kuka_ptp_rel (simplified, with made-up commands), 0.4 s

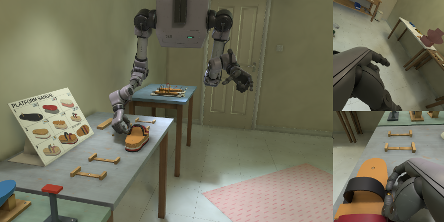R joints -28 11 107 39 -43 14, 304 -221 52, -1 60 -80, 97 -18 -15, 0, tips 15 36 108, 22 60 110, 5 43 74, -11 40 66, -27 38 60. L joints -22 -7 139 -25 -58 101, 407 310 352, 84 -29 -45, -22 -95 20, 71, tips 15 12 123, 26 -104 124, 5 -43 74, -11 -40 66, -27 -37 59. Torso joints 626. Base. Camera 1528 239 526, -95 -20 -26, -21 98 3

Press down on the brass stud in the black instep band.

R: PTP_REL {A1 -0.02, A2 -1.58, A3 -0.25, A4 -3.67, A5 0.22, A6 -0.29}
R: GRIP(0.5)
R: SET_thumb({thumb_x -0.1, thumb_y 2.5, thumb_z 0.1})
